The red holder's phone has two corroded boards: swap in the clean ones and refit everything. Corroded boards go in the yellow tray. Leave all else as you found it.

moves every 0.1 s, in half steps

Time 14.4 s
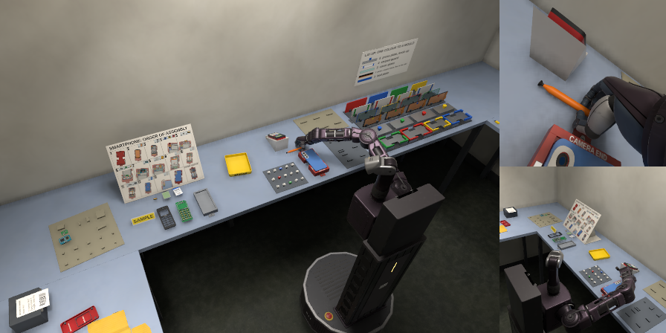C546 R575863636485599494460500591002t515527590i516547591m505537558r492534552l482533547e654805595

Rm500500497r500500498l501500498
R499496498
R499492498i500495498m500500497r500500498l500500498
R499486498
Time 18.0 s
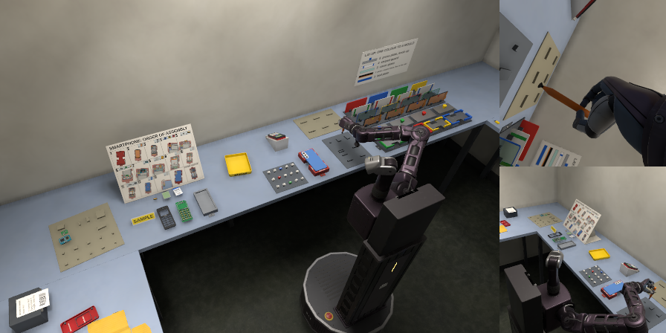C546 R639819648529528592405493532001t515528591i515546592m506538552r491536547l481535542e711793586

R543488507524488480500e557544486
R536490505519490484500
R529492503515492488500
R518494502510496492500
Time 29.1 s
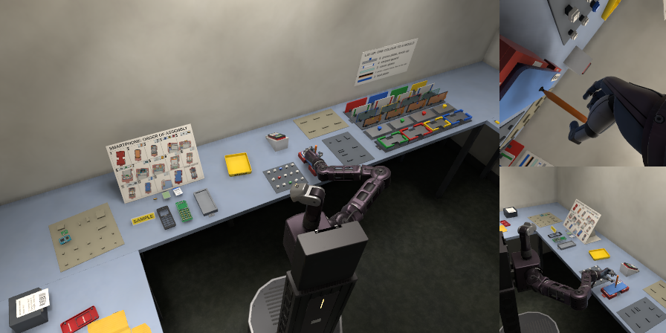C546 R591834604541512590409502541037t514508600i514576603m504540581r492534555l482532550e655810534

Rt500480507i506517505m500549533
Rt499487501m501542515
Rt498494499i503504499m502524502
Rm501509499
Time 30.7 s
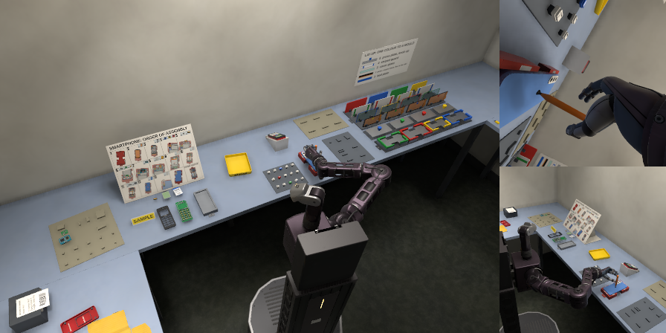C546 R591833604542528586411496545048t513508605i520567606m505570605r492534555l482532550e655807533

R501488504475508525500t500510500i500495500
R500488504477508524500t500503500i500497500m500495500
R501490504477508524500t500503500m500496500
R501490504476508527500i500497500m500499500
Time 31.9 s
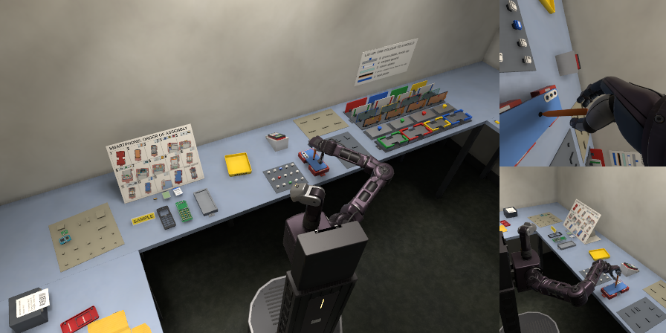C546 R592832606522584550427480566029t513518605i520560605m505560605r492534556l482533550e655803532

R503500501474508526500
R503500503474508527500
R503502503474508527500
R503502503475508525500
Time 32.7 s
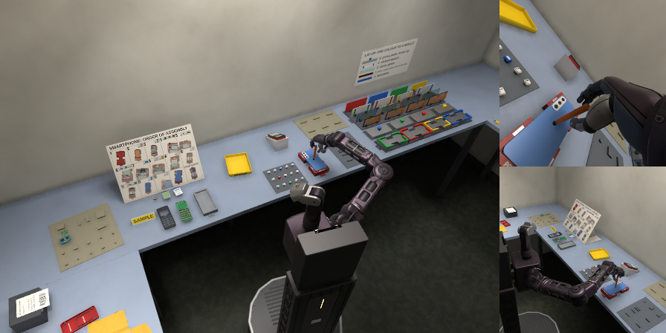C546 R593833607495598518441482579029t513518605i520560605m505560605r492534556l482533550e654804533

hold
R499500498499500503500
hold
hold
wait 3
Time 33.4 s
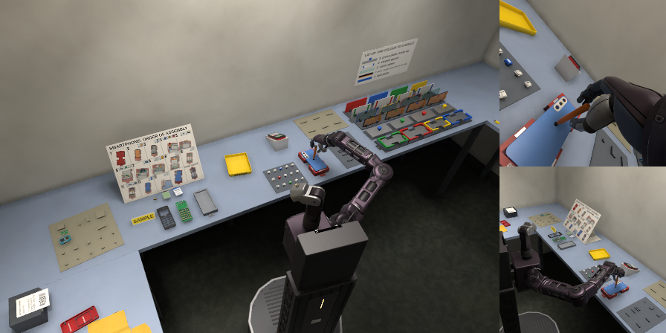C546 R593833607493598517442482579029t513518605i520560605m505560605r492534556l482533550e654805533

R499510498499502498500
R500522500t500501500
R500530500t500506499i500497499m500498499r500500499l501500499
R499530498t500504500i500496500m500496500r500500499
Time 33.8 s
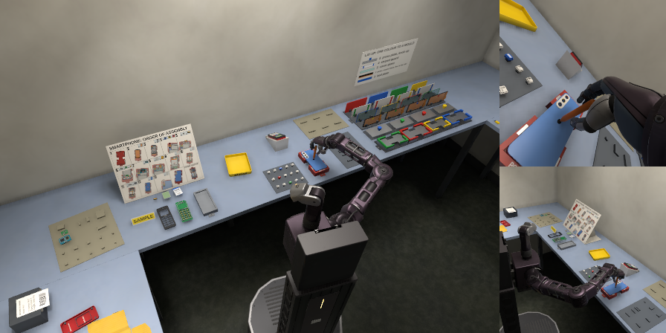C546 R593838607494598516442483580025t513521604i520558605m505559605r492534555l482533550e655806533

R497528499t500504500i500498500m500498500
R497524499i500497500m500497500r500500501
R499520498t500503500i500499500m500499500r500500501
R499516498t500501500i500498500m500498500l500500501
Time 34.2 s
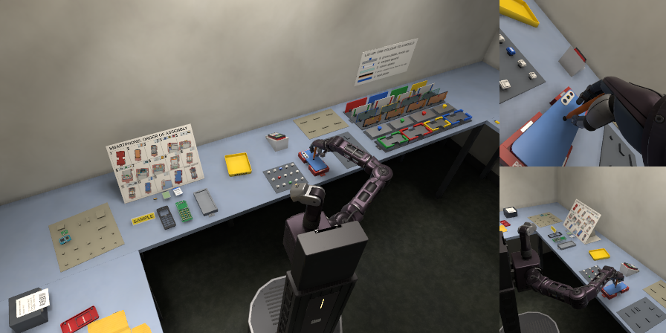C546 R593842607494598516442483580020t513524604i520556605m505556605r492534556l483533550e655808533

R499510498t500504499r500500499l499500500
R499506498t500499500r500500499
Rr500500499
Rr500500501l501500500
Rt500504500i500496500m500496500r500500501
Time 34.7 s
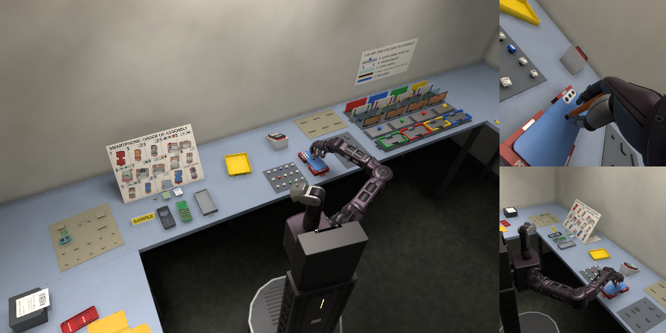C546 R593844607494598516442483580019t513524604i520555605m505555605r492534555l482533550e656809533

hold
Ri500495500m500496500
Rt500504500i500495500m500495500
Rt500504500i500495500
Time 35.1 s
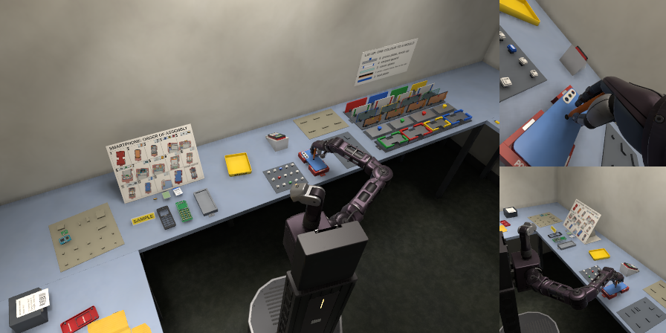C546 R593844607494598516442483580009t513528604i520550605m505551605r492534556l482533550e656809533

Rt500502500i500495500m500495500
Rt500499500i500499500m500495500
R497500499m500495500
Rt500502499i500499499m500497500e499492498
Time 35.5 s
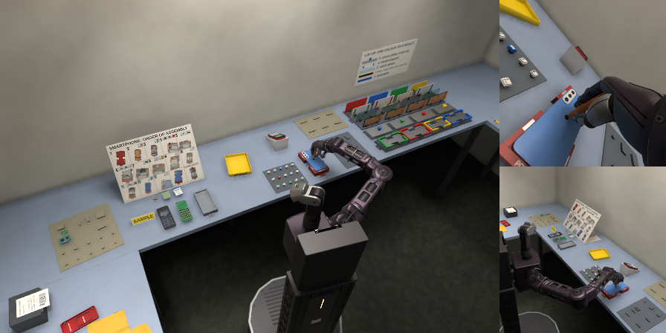C546 R593844607494598516442483580006t513528605i520548606m505545605r492534556l482533550e655809533

Rt500507498i499495499m500500499r500500499
Rt500509498i499495499m500499498r500500497l500500498
hold
Rl500500498
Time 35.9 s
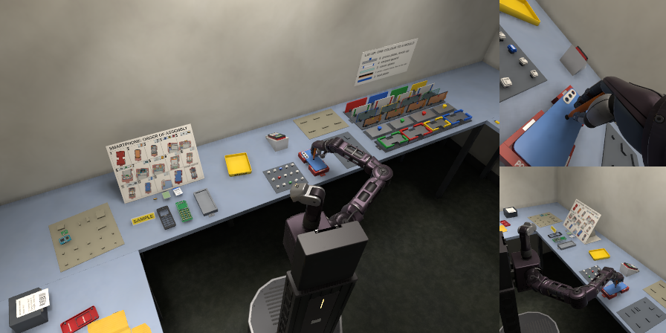C546 R593844607494598516442483580004t512530604i520547606m505545605r492534553l482533548e655807533

Rr500500498l500500498
Rr500500498
hold
Rt501509497i499494498m500497499r500500498l500501498
R499502498t501510497r500500498
R499504498m500496499r500500498
Rt501510497i498494498r500501498l500501498
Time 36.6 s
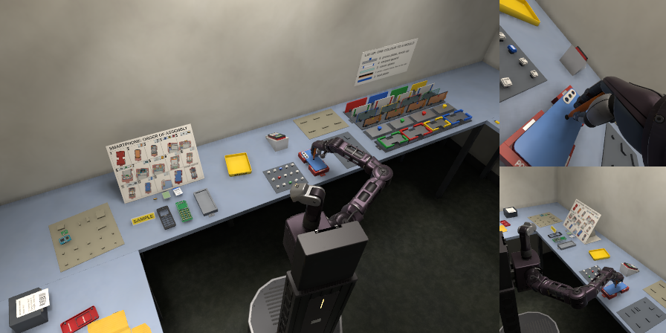C546 R593844607494598516442483580003t513530604i521546606m506545605r492534550l482534545e655807533

R497502499t501511497m499496498
R497498499t501513495i498493497m499495497
R497496499t502514495i498492497r500501499
R498492501t501512496i499493498m500496498
R498488501t501510497i499494498m500497498
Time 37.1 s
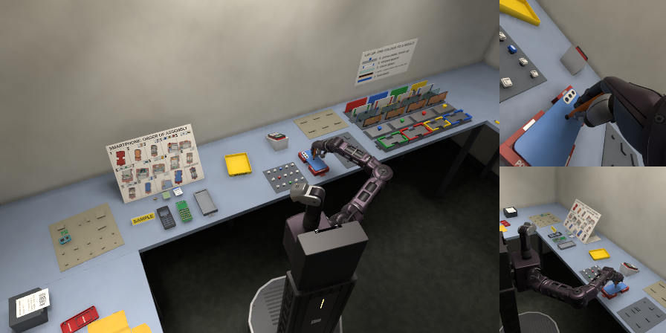C546 R593844607494599516442484580002t512530604i520546606m505544605r492535548l482535543e655807533

R497484499r499501499
R499480496t501512496i498494497m500496498
R499478496t501513495i498493497
R499478496t501513495m500495497
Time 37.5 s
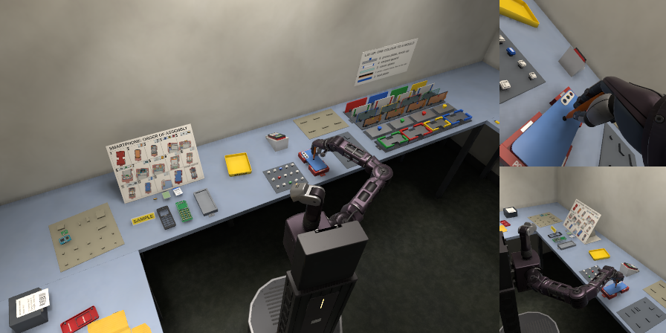C546 R593841607494599516442484580001t513531604i521545606m505545605r491536547l482535543e655807533

R497474497t501514495i497492497m499494497
R497478497
R499492498
R500502500
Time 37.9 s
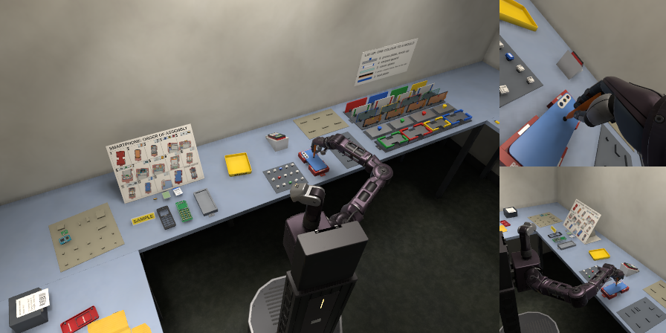C546 R593838607494598516442483580000t512532604i520546606m504545605r491536547l482535543e655806533

R499502498
hold
R499500498
R498500505500504500500
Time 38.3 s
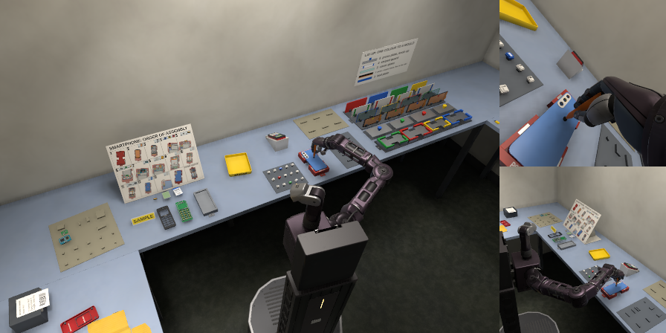C546 R593838607494598516442483580000t512532604i520546606m504544605r491536547l482535543e655806533

R494500513500506500500
R488502529500510500500
R485504543502514499500
R483506554502520499500t501510497i498492497m501495498
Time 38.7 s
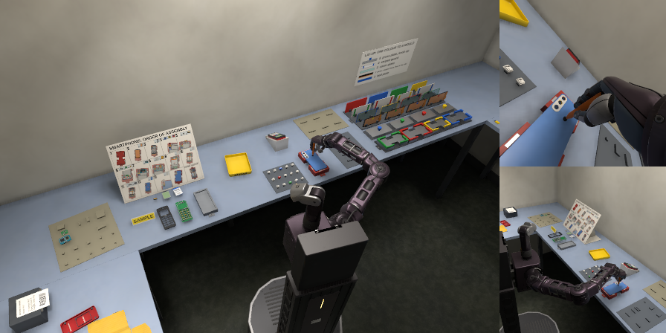C546 R591839612495598517448483584000t512532604i520546606m504544605r491536547l482535543e651805536

R483508554503522501500t501509497i498493497m501496498
R485510544503516501500t501510497i498492497m500495498
R489510532t501512496
R494510517t500511496
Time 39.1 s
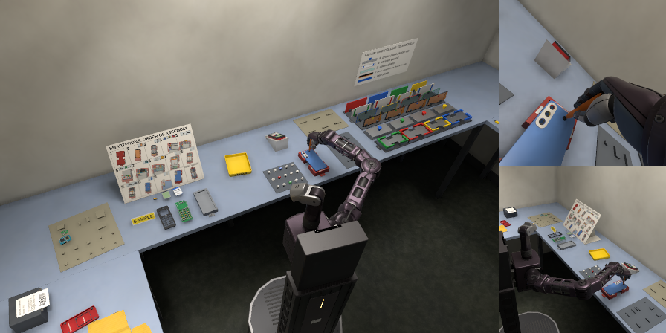C546 R589841621496598518457482588001t513532604i520546606m505545605r491536547l482535543e643805541

R496510506t500509497i498493498m500496498e493500505
R498512501e498498501
R498514501t501511496
Rt501512496i498492497m500495498
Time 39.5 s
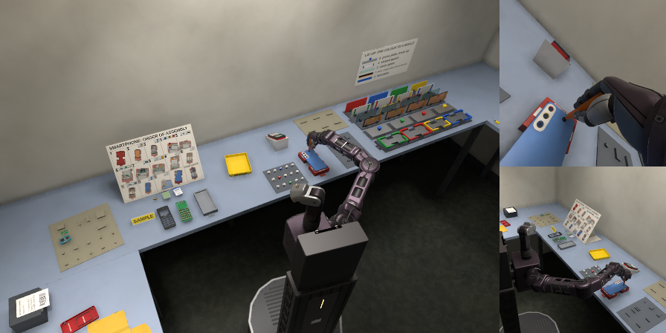C546 R588841622496598519457481588001t512532604i520546606m505544605r491536547l482535543e643804542

R498514501t501513495
R498522501
R498528501
R498532501
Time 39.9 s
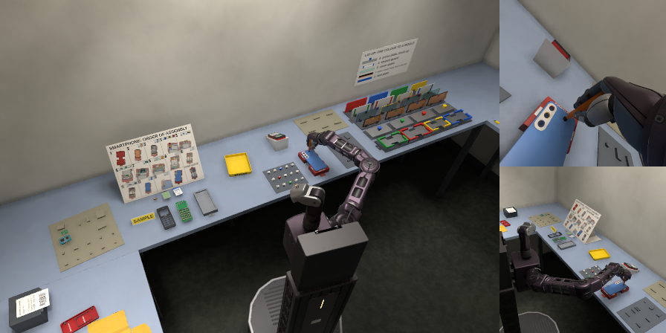C546 R588842622496598519457481588000t512532604i520545606m505544605r491536547l482535543e643805542

R498528501
hold
hold
R499516503
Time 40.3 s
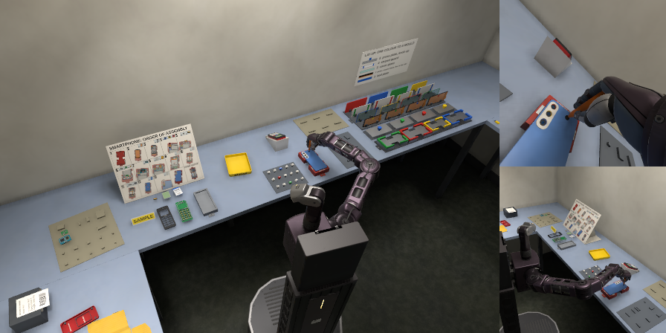C546 R588844622496598519457481588000t512532604i520545606m505544605r491536547l482535543e643805542

R499512503
R499508503
R498504501
R498502501
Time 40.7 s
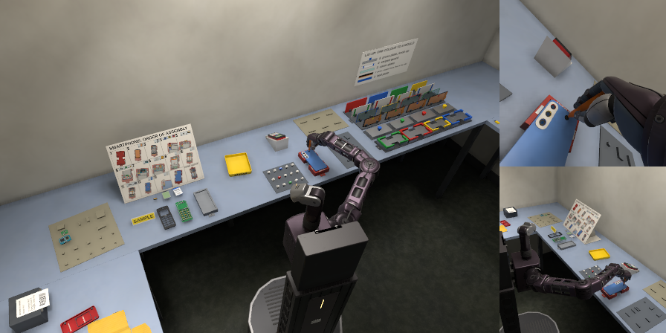C546 R588843622496598518457482588000t512532604i520545606m505544605r491536547l482535543e643805542

R498498501
R498494501
R498490501
R497486499
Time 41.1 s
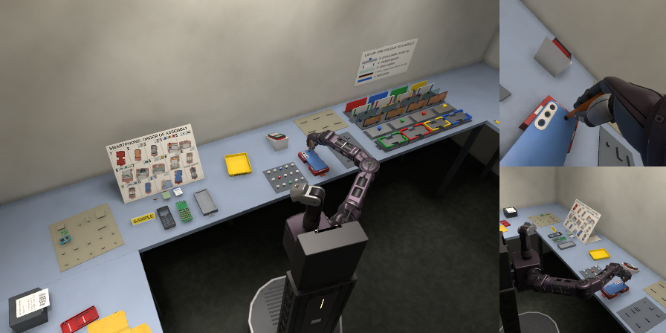C546 R588843622496598518457482589000t512532604i520545606m505544605r491536547l482535543e643805542

R497480499
R497476499
R497480499
R497490499t501510497i498493497m500495497
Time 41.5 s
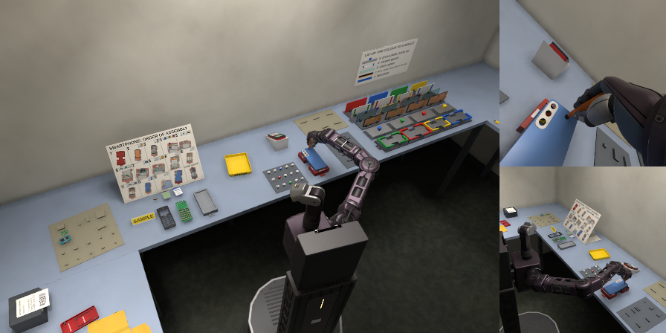C546 R588839623496598518457482588000t512532604i520546606m505544605r491536547l482535543e642804542

Rt501508498i498494498m500496498
hold
hold
Rt500508497
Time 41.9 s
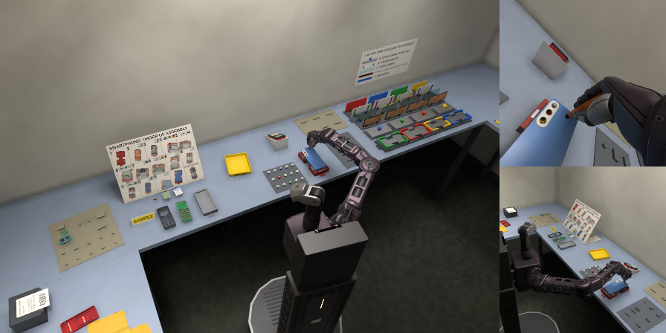C546 R588839623496598518457482588001t512532604i520546606m505544605r491536547l482535543e642804542

R493498494
R482498488
R463500476
R440500463e486484503
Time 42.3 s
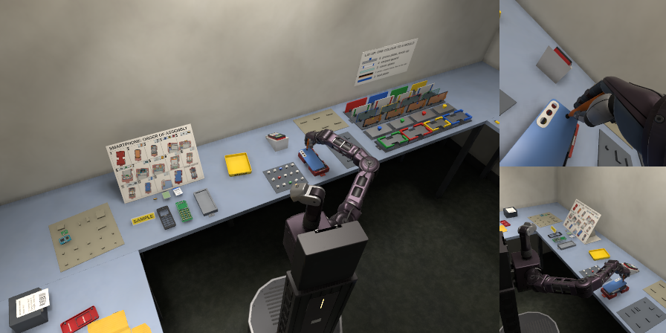C546 R584839620496598519457482588001t512532604i520546606m505545606r491536547l482535543e642803542

R423502453e479480506
R411502445t502510497i498492497m500494497e471478509
R407504440t503511497m500492496e464480512
R405502439t503512496m500491495e458480512
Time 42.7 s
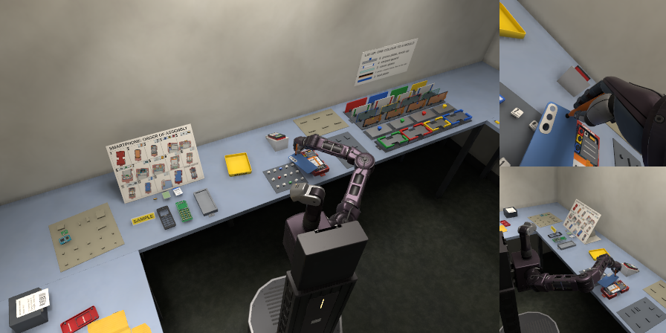C546 R567840609496598518457482588001t512532604i520546606m504545606r491536547l482535543e636799543

R404502441t502511496m500494496e450482515
R404502441t502512495i498491496m500493496e444480516
R404502441e439480515
R404500443e434482513
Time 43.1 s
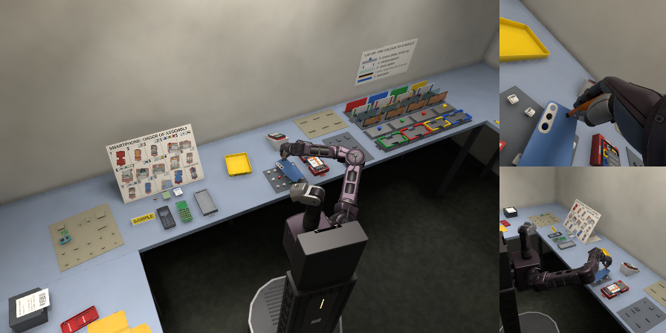C546 R548841598496598518457482588000t512533604i521545606m505545605r491536547l482535543e625795546

R404502441t501510496i498493497m500494497e427484512
R404502441t502511496e424484509
R406502442t501508498i498494498m500495498e420486506
R406504442t501509497i497493498e417488503
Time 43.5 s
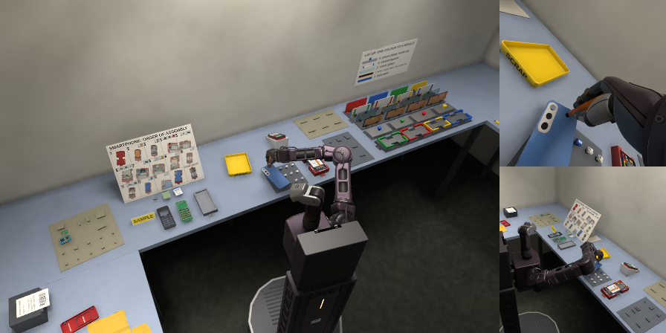C546 R529841587496598518457482588001t512532604i521546606m505545605r491536547l482535543e610792548

R416512449t501511496m500494497e423496502
R429522457t501508497i498493497m500495497e434504502
R449534469i498493497e449512503
R470542479
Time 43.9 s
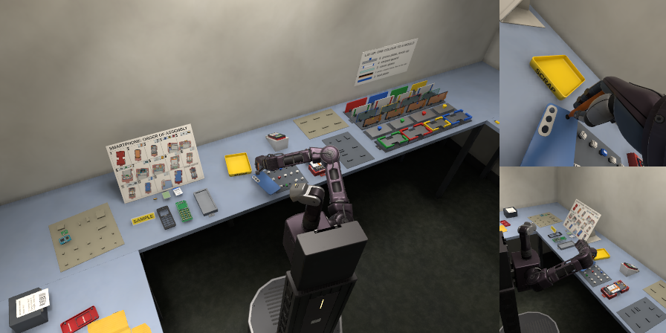C546 R517847579496598518457482588001t512532604i521546606m505546605r491536547l482535543e596792548

R487540490m500495498
R496528495501500502500
R499516498
R499512498
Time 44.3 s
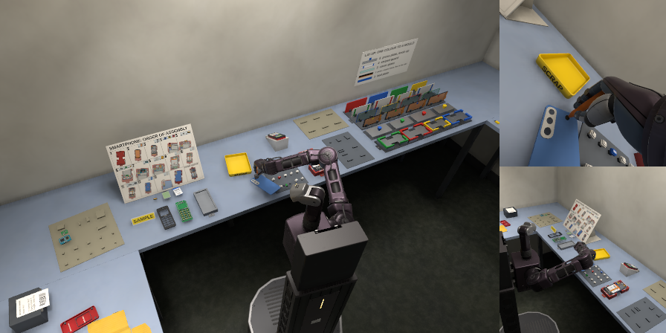C546 R516850578495598519457481588000t511533604i521545606m505546605r491536547l482535543e594795549

R501514497507500502500t503510497m500493497
R503514492521500509500t503511496i498493497m500492496
R506514487531500514500t503512496
R507514484534500517500i498492497e501506502
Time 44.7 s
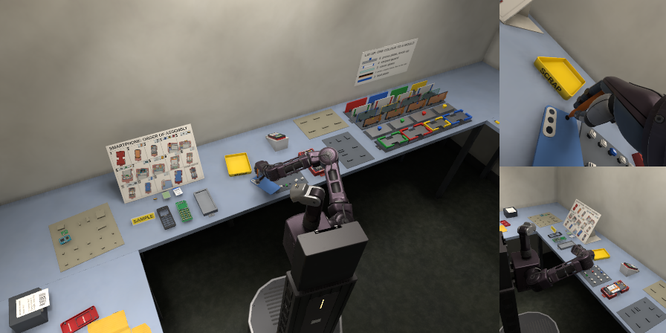C546 R516850577489594533459465584000t512533604i521546605m505546605r491536547l482535543e595796550

R506514487527500513500e496500500
R502514493516498507500e496500500
R499510498e496500500
R498504501500500500500e496490495
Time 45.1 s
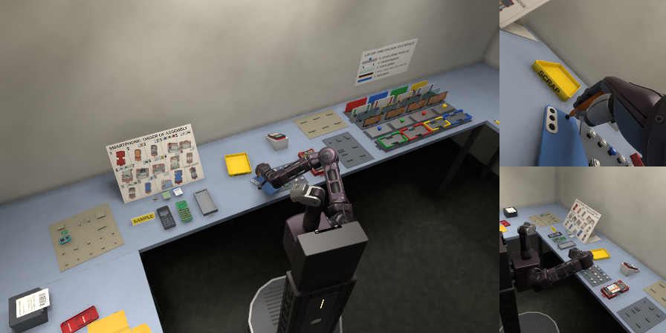C546 R517851576484589543460454580000t512533603i521546606m505546605r491536547l482535543e595795549

R498498501e495486493
R498492501
R500486500
R500484500
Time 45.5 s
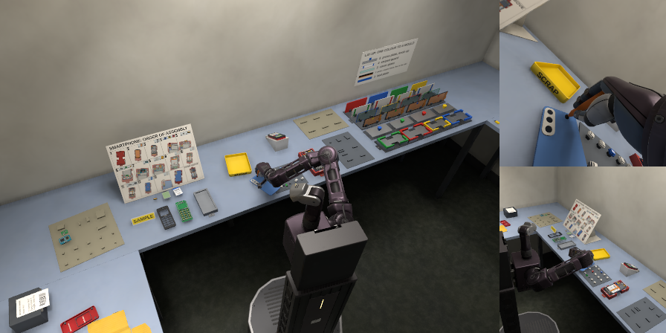C546 R517849576484589542461455580000t513533604i521546606m505545605r491536547l482535543e595793548

R499488498t502508498i497494498m499494498
hold
Rt501508497m500496498
Rt500509497
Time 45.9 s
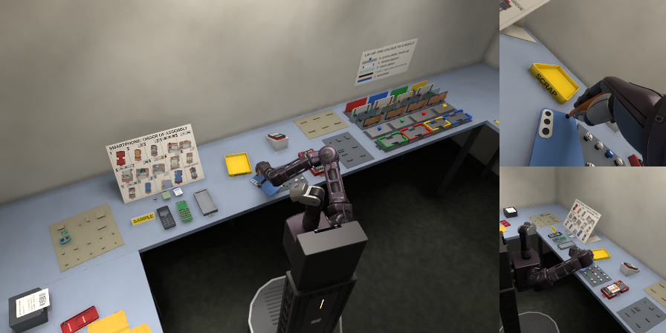C546 R517848576484589542461455580001t514532604i520547606m505544605r491536547l482535543e595792548

hold
R499498498
R499490498
R500482496499500498500
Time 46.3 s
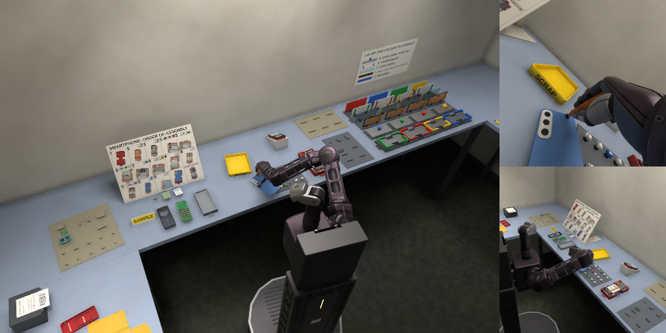C546 R517847576484589542461455580001t514532604i520547606m505545605r491536547l482535543e595792548

R502480493498498494500
R503482486494496491500
R507488480492494486500t498508497
R509494473488492481500
